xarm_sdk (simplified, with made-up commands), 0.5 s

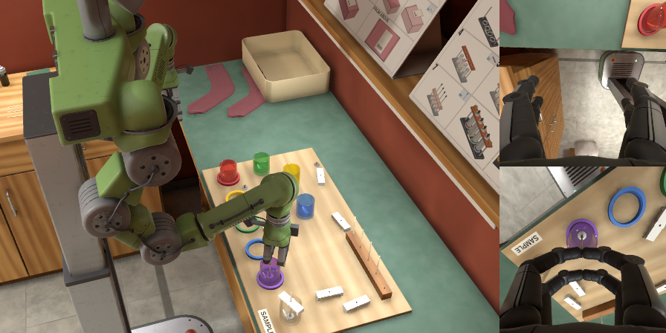R 367 -191 104, -1 1 -100, 50 87 0, 0, tips 19 -8 130, 18 6 130, -18 6 130, -18 -6 130. L 216 455 205, 0 0 -100, 0 -100 0, 126, tips 18 74 147, 18 -74 147, -18 -74 147, -18 74 147. Base. Camera 15 -1151 1301, 21 73 -65, 96 -29 -2
right.set_servo_cartesian([367.0, -190.5, 103.6, 179.9, -0.4, 149.9])
right.set_gripper_position(0)
right.move_thumb(18.8, -8.2, 130.5)
right.move_index(18.4, 6.0, 129.9)
right.move_middle(-18.4, 5.6, 129.9)
right.move_ring(-18.4, -6.0, 129.9)
left.set_servo_cartesian([215.7, 455.3, 205.3, 179.9, 0.1, 0.0])
left.set_gripper_position(850)
left.move_thumb(18.4, 74.0, 146.6)
left.move_index(18.4, -74.1, 146.5)
left.move_middle(-18.4, -74.1, 146.5)
left.move_ring(-18.4, 74.1, 146.5)
base.move(0.0, 0.0, 0.0)

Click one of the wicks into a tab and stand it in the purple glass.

right.set_servo_cartesian([365.9, -190.6, 95.6, 179.8, -0.3, 149.9])
right.set_gripper_position(20)
right.move_thumb(18.9, -10.4, 130.9)
right.move_index(18.4, 8.9, 130.3)
right.move_middle(-18.4, 8.4, 130.3)
right.move_ring(-18.4, -8.8, 130.3)
left.set_servo_cartesian([215.6, 455.4, 205.3, 179.9, 0.1, 0.0])
base.move(-0.1, -0.1, 0.0)
